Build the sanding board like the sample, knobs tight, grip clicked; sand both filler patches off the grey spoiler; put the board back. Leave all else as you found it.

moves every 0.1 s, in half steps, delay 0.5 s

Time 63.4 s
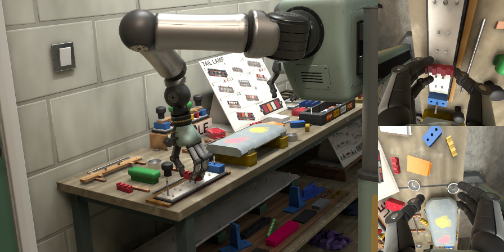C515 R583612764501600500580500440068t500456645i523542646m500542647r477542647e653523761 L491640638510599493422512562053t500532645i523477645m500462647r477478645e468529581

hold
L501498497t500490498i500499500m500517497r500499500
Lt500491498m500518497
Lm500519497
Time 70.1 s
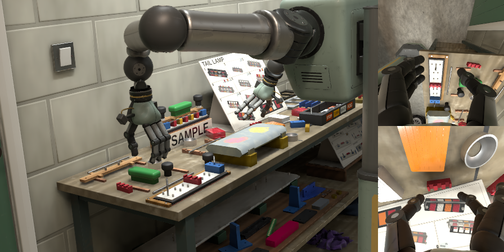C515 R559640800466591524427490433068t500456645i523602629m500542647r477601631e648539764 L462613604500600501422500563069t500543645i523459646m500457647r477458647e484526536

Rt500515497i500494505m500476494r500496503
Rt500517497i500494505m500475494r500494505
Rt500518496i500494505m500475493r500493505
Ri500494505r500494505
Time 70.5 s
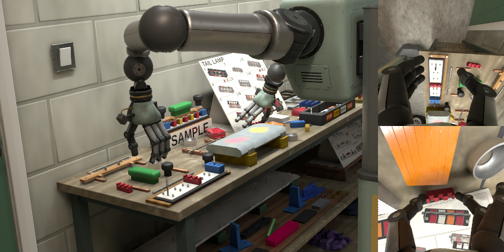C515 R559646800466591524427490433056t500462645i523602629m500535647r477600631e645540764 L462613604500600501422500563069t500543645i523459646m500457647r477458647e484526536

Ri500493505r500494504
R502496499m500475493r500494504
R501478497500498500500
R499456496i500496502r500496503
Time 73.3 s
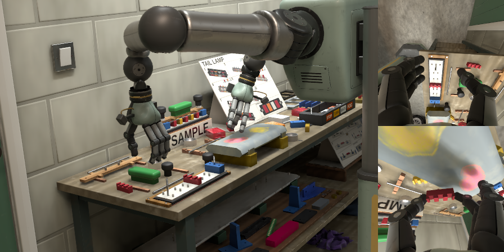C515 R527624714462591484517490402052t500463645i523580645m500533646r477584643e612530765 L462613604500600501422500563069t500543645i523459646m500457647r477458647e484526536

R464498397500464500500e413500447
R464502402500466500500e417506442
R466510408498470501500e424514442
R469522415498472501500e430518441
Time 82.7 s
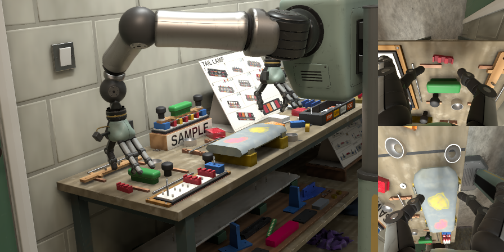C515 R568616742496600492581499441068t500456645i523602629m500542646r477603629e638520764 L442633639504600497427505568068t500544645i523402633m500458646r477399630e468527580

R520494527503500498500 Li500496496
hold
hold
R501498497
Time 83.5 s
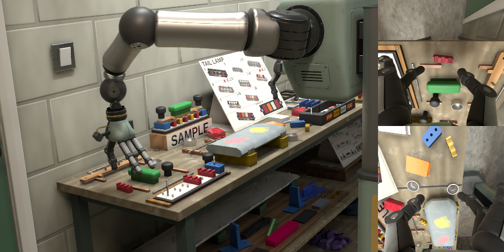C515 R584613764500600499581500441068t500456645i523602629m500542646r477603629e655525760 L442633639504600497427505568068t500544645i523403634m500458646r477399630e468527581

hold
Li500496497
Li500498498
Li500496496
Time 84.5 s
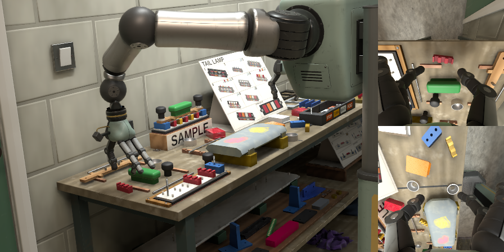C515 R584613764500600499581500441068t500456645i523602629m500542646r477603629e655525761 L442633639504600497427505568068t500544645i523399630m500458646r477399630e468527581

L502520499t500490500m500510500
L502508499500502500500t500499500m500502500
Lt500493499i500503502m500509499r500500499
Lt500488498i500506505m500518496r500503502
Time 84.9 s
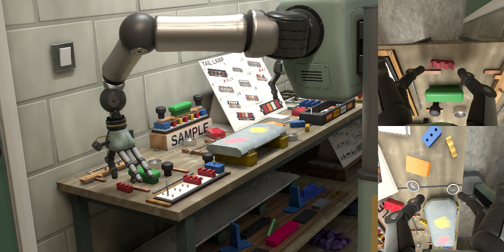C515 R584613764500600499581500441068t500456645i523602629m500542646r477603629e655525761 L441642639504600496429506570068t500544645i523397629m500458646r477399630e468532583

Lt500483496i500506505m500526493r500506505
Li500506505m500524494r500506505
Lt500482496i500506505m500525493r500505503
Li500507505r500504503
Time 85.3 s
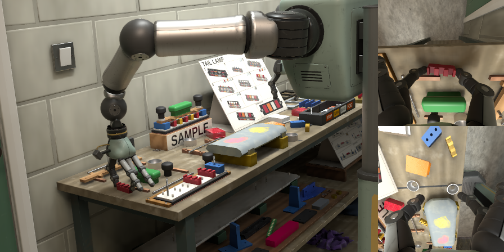C515 R584612764500600500581500441068t500456645i523602629m500542646r477603629e655525761 L441647639504600496430506571056t500538645i523397629m500465647r477399630e468535584

Li500507504
L502490499i500507504r500505503
L503472498i500507504r500502501
L508454495501498502500i500507504
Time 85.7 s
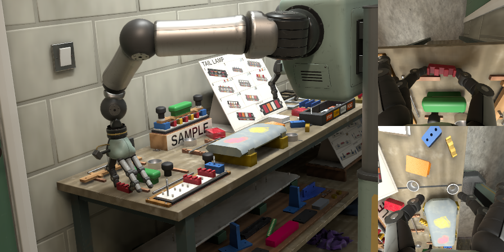C515 R584612764500600499581500441068t500456645i523602629m500542646r477603629e655525761 L441647639504600496430506571052t500537645i523404634m500467646r477407637e468535584

L521446489i500507504r500502501
L540448481500496500500i500507503r500504502
L557458474499494498500
L572468467499492498500r500504502
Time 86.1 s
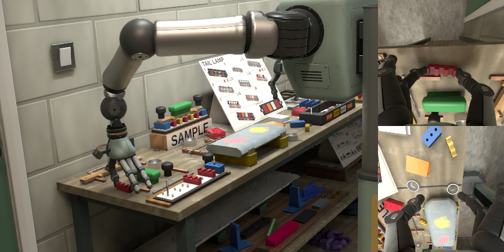C515 R584613764500600499581500441068t500456645i523602629m500542646r477603629e655525761 L441645639504600496430506571052t500537645i523412640m500467646r477412641e468533584

L586476460500492500500i500501501r500504502e510488443
L596484456500490500500e512492442
L599492457499490498500e511498447
L591500460501492497500r500503501
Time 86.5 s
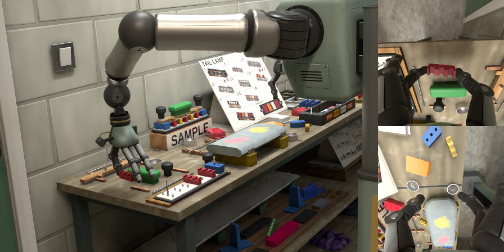C515 R584613764500600499581500441068t500456645i523602629m500542646r477603629e655525761 L445636637503600497429505570052t500536645i523419644m500467646r477414641e468529578

L578508466501494497500
L559516473499494498500
L538522482
L522522490499498498500
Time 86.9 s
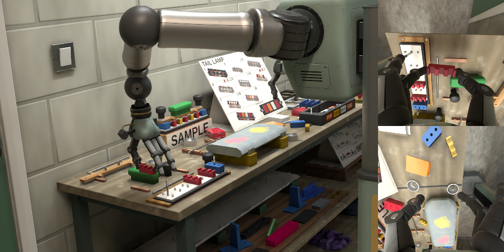C515 R584613764500600499581500441068t500456645i523602629m500542646r477603629e655525761 L463630629503600497424504565052t500536645i523422645m500467646r477418644e471526565

L511522495
L503516498
L501508497
hold
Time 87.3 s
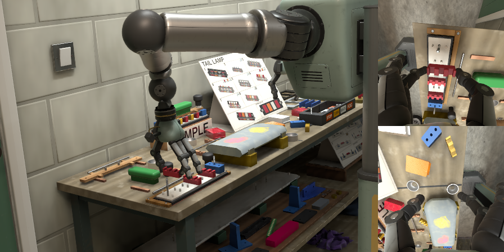C515 R584612764500600500581500441068t500456645i523602629m500542646r477603629e655525761 L479632622504600497421505561052t500536645i523422645m500467646r477421645e473529557

hold
hold
hold
hold
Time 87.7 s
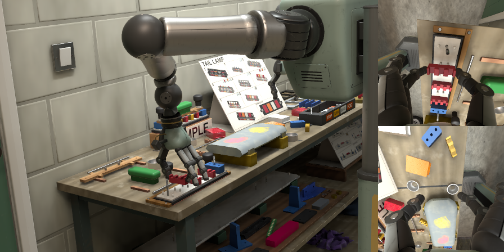C515 R584613764500600499581500441068t500456645i523602629m500542646r477603629e655525761 L482637621505600497420506560052t500536645i523422645m500467646r477421645e472531557

L502498499
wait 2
L500500500501500502500
L498504501
L497506499
L497508499501502502500
L497508502
L497508502503502501500t500483497m500524494r500501500
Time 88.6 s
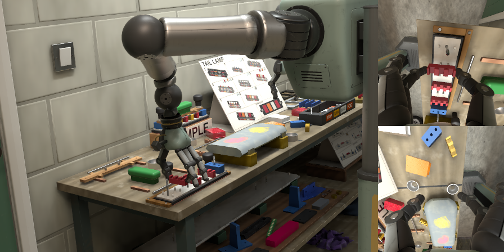C515 R584612764500600499581500441068t500456645i523602629m500542646r477603629e655525761 L482637621505600497420506560052t500536645i523422645m500467646r477421645e472531557

L498508501
L501508497
L502508499
L502508499
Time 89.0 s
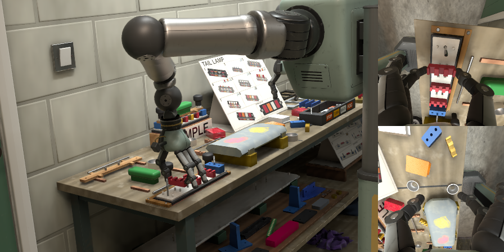C515 R584612764500600499581500441068t500456645i523602629m500542646r477603629e655525761 L481638621504600497421505561052t500537645i523422645m500467646r477421645e472532558

L502508499
L502508499
L501506497t500484497m500523494
L501504497t500485497
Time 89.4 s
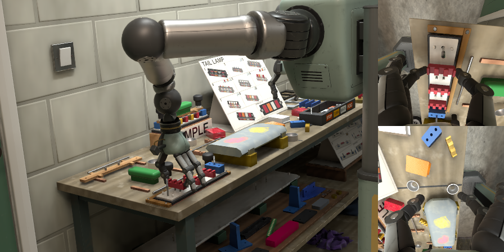C515 R584612764500600499581500441068t500456645i523602629m500542646r477603629e655525761 L481640622504600498421504561052t500536645i523422645m500467646r477423645e472533558

hold
hold
Lt500488498m500517496
Lt500496499m500506499
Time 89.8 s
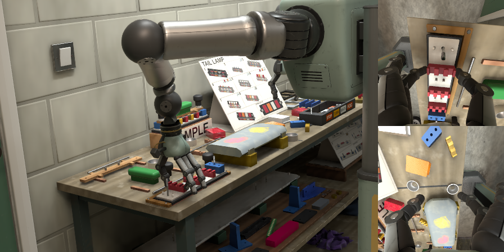C515 R584612764500600499581500441068t500456645i523602629m500542646r477603629e655525761 L481642622504600498421504561052t500536645i523422645m500467646r477423645e472534558

Lt500501500m500500501
Lm500499500
Lt500501500
Lt500501500
Lt500503500i500498499m500497500r500498499
L502496499t500507500i500491495m500493500r500491496
L502484499t500507500i500485491r500484491
L502470499t500507501i500478486m500505500r500478486e502480499
L503460505498496501500t500498501i500488493m500517498r500489493
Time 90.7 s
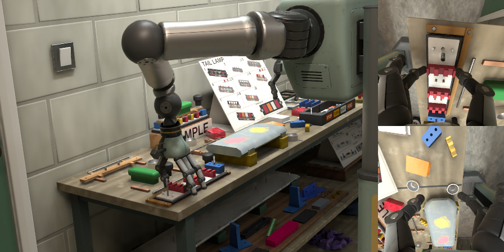C515 R584613764500600499581500441068t500456645i523602629m500542646r477603629e655525761 L481643622504600498421504561056t500538645i523422645m500464646r477423645e472534559

L506458513498492501500t500507500i500489492m500499500r500489492
L513462527498482501500t500502500m500494501
L517472541496474501500t500499499m500490501
L521480553494468502500t500496499
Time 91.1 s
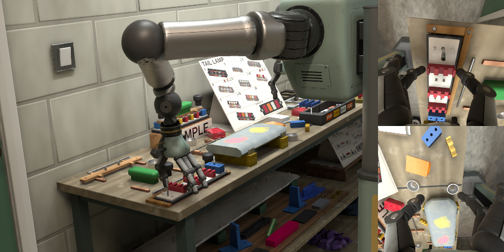C515 R584612764500600499581500441068t500456645i523602629m500542646r477603629e655525761 L481642622504600498421504561066t500542645i523415642m500459646r477415641e472534558

L522488560494464502500t500500499m500499500
L522494560494462499500t500494500i500501500m500510499r500501501
L522496560494462499500t500498500i500499499m500499500r500500499
L522496560494464499500m500498500e497496579
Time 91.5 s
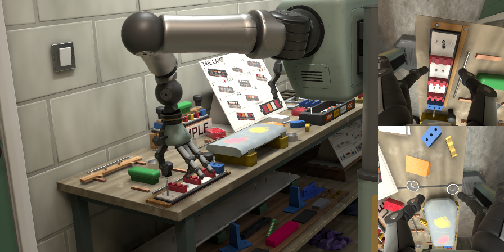C515 R584612764500600500581500441068t500456645i523602629m500542646r477603629e655525761 L482634625503600498417504556067t500547645i523399631m500463646r477398630e472529560

L522496560496464501500i500496496e502494580
L522496560494462499500i500497497r500496496e507486579
L522498560494462499500r500496496e510486577
L519496559494464499500i500498498e512498573
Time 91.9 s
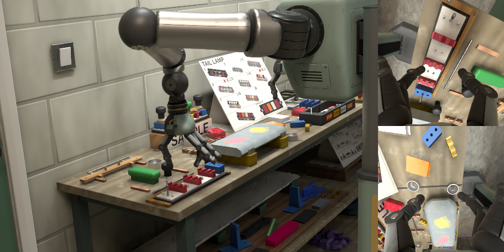C515 R584613764500600499581500441068t500456645i523602629m500542646r477603629e655525761 L486631638503600494405505532066t500545644i523398630m500461647r477398629e469527576

L521496558494464499500i500497497e512510566
L521496558496464498500e513512561
L521498558495464496500e513514556
L521496558495462496500e517506556
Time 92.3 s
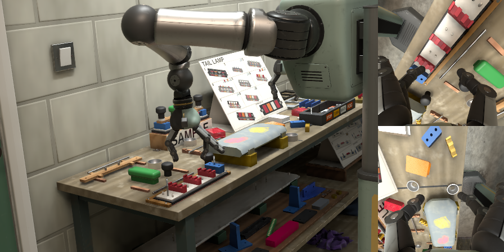C515 R584612764500600500581500441068t500456645i523602629m500542646r477603629e655525761 L492630653506599491400506501066t500543645i523399631m500459647r477401632e469525598

L521498558496462498500e522492555
L522496560498464497500e523494554
L521496558497464495500
L521496558497464495500
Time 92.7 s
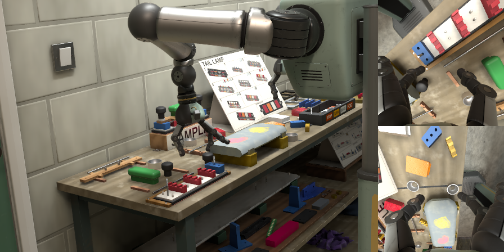C515 R584612764500600499581500441068t500456645i523602629m500542646r477603629e655524761 L497630666510599488404507474066t500543645i523400631m500459647r477401632e472527611

L520498556498464497500
L521496558499464496500
L521496558498462494500
L521496558498462494500
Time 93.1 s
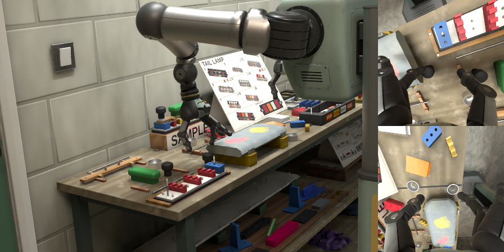C515 R584613764500600499581500441068t500456645i523602629m500542646r477603629e655525761 L501630678515598488413508451066t500543645i523400631m500459647r477401632e475526619

L520498556498464494500
L521498558499464496500
L521496558499464496500
L521496558501464494500
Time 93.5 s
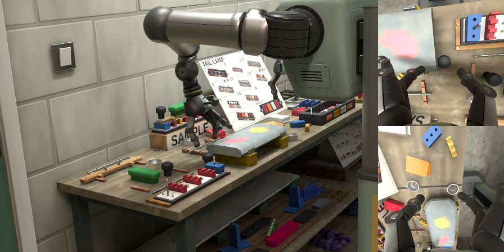C515 R584613764500600499581500441068t500456645i523602629m500542646r477603629e655525761 L506629691522597491430509429066t500543645i523400631m500459647r477401632e479530628

L520496556501464494500
L523498557501462494500
L523498557501464494500
L522504552501466494500
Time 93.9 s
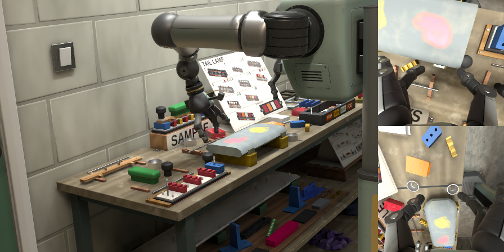C515 R584613764500600499581500441068t500456645i523602629m500542646r477603629e655525761 L510629704528596496453510412066t500543645i523400631m500459647r477401632e484535636

L519508547504470495500e520516523
L512518533502478496500
L507522517502486499500
L503516505
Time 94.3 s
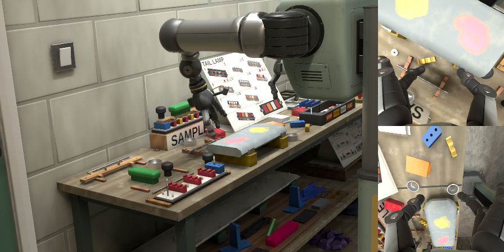C515 R584613764500600499581500441068t500456645i523602629m500542646r477603629e655525761 L515628718532595504480511403066t500543645i523400631m500459647r477401632e488539642

L502504499
hold
hold
hold
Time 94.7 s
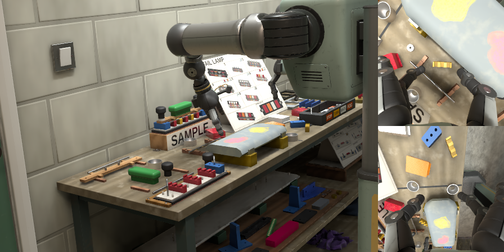C515 R584613764500600499581500441068t500456645i523602629m500542646r477603629e655525761 L519631728533594512502512401066t500543645i523400631m500459647r477401632e493543647

hold
hold
L501498494
hold
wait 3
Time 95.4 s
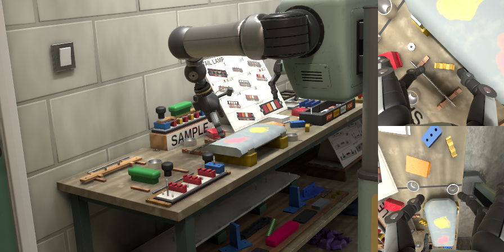C515 R584613764500600499581500441068t500456645i523602629m500542646r477603629e655525761 L519633730533594513504512401066t500543645i523400631m500459647r477401632e493545647

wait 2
L502520496501502497500
L502542496
L502552496
L501546497500502500500t500498500i500498498m500502500r500496497
L499538496t500495500m500505500
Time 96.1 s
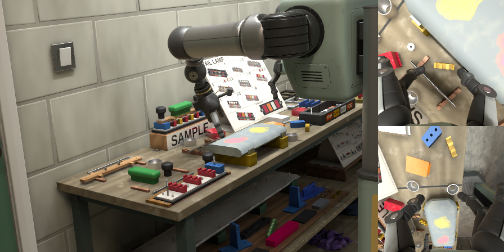C515 R584613764500600499581500441068t500456645i523602629m500542646r477603629e655525761 L519633729533594513504512401066t500543645i523400631m500459647r477401632e493545647

L501528494t500491500m500509500
L501512497t500495500m500505500
L501502497t500495500i500497497m500505500
Lt500497500m500506499r500501500
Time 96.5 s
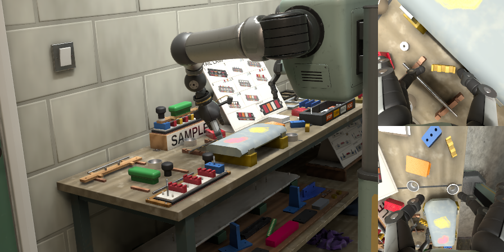C515 R584613764500600499581500441068t500456645i523602629m500542646r477603629e655525761 L520642729534593513504512401066t500543645i523400631m500459647r477401632e495549648

Lt500491499i500500499m500516497r500504503
Lt500484497i500503502m500525494r500506505
Lt500483497i500505504m500525494r500506505
Lt500481496i500505503m500525493r500506505
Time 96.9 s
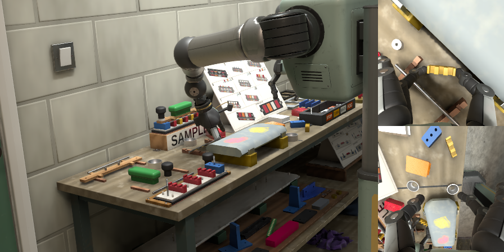C515 R584612764500600499581500441068t500456645i523602629m500542646r477603629e655525761 L520647729534593512503512401056t500538645i523401632m500464647r477397629e497553649

Li500503502r500506505
L501496497i500502501r500507505
L501478497r500507504
L501458494i500498499r500506504
L498442487500498500500r500507504
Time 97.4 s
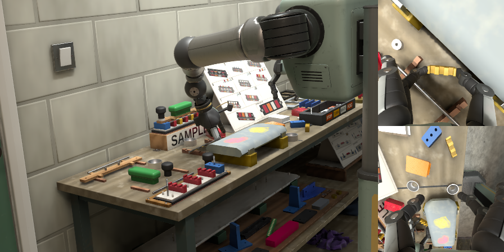C515 R584613764500600499581500441068t500456645i523602629m500542646r477603629e655525761 L520647729534593512503512401053t500537645i523407637m500467646r477403633e497553649

L496436479500496500500r500507504
L492440469502494499500r500504502e463468469
L488450460502490499500r500503502
L484460446500488500500r500503501
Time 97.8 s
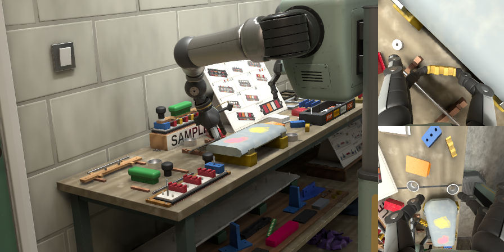C515 R584613764500600499581500441068t500456645i523602629m500542646r477603629e655525761 L520644729534593512503512401052t500537645i523415642m500467646r477412640e495550648

L481468431499484498500
L475478418499482498500
L472488406499478498500r500502501
L470496400500476500500
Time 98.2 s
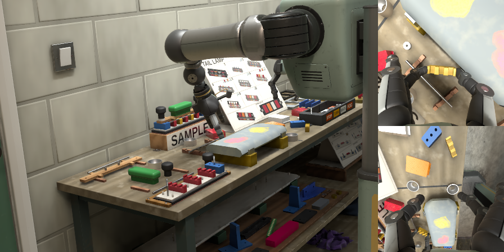C515 R584612764500600499581500441068t500456645i523602629m500542646r477603629e655525761 L518632725534593514506513401052t500537645i523412641m500467646r477418643e487544640

L468504397500476500500e462510394
L468506392499476498500e469506387
L468506392499474498500e478506386
L467506395499474498500
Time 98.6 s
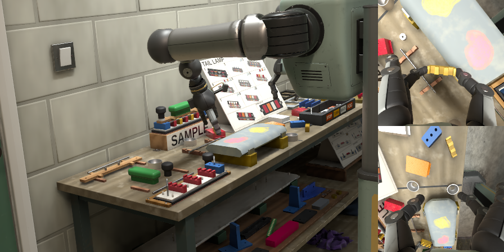C515 R584613764500600499581500441068t500456645i523602629m500542646r477603629e655525761 L513626710532593518519512403052t500537645i523412640m500467646r477421644e475545621

L467506395499474498500
L467506395500476500500
L468506397500476500500
L469506394499474498500
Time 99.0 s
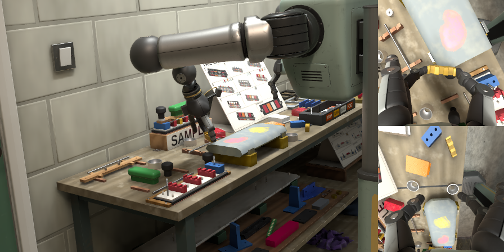C515 R584613764500600499581500441068t500456645i523602629m500542646r477603629e655525761 L506627688528593524537512408052t500537645i523412640m500467646r477422645e469547596

L468506397500474500500e531490387
L468508397500476500500e538482389
L468508399500476500500
L472510413499478498500
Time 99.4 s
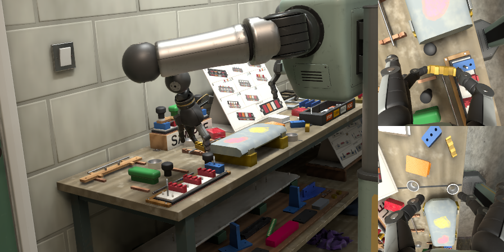C515 R584612764500600499581500441068t500456645i523602629m500542646r477603629e655525761 L499628668523593528552512416052t500537645i523412640m500467646r477422645e469548576

L478514430499484498500
L485518452500488500500
L491520468498492501500
L496520483
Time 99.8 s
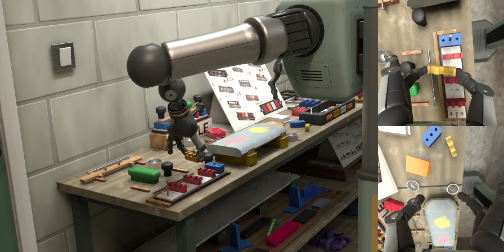C515 R584613764500600499581500441068t500456645i523602629m500542646r477603629e655525761 L491630643517593532569512429052t500537645i523412640m500467646r477422645e478545544

L499518491500498500500
L501510497
hold
L502500499
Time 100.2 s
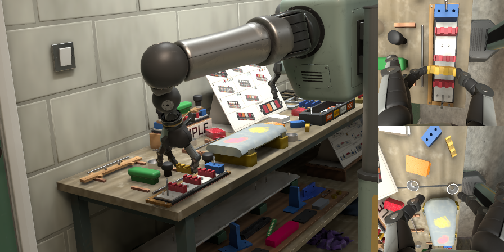C515 R584612764500600500581500441068t500456645i523602629m500542646r477603629e655525761 L487633630514593534577512437052t500537645i523412640m500467646r477422645e484545535

hold
hold
R502498499
hold
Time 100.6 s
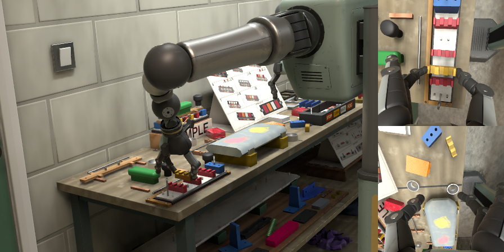C515 R584612764500600499581500441068t500456645i523602629m500542646r477603629e655525761 L486637628513593534578511438052t500537645i523412640m500467646r477422645e485545533

L503498501
hold
hold
hold
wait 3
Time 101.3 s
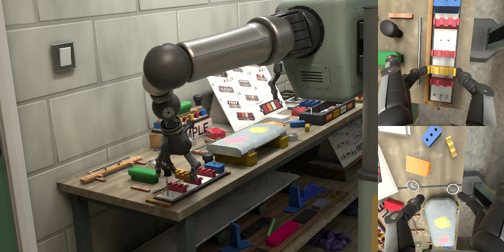C515 R584612764500600500581500441068t500456645i523602629m500542646r477603629e655525761 L486637629513593534578512438052t500537645i523412640m500467646r477422645e485545533

L502502499
L502506499501500502500
L502508499
L501510497501500502500
L502510499t500483497m500524494
L502510499
L502510499
L502510499
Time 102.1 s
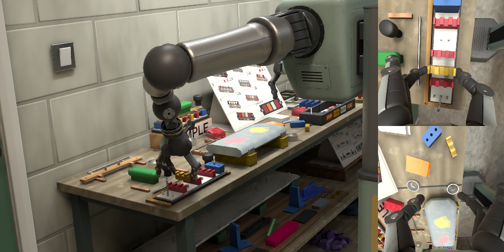C515 R584612764500600499581500441068t500456645i523602629m500542646r477603629e655525761 L486638629513593534578512438052t500537645i523412640m500467646r477422645e485546533

L502510499
L502510499
L502506499
L501502497
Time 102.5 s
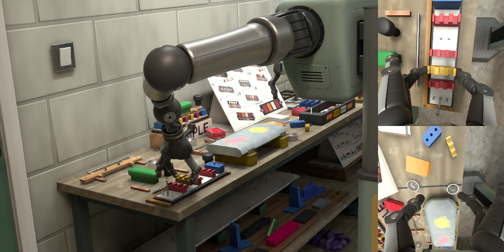C515 R584612764500600500581500441068t500456645i523602629m500542646r477603629e655525761 L486640628512593534578513438052t500537645i523412640m500467646r477422645e485546534

hold
hold
hold
Rt500499501i500499501m500502501r500498502
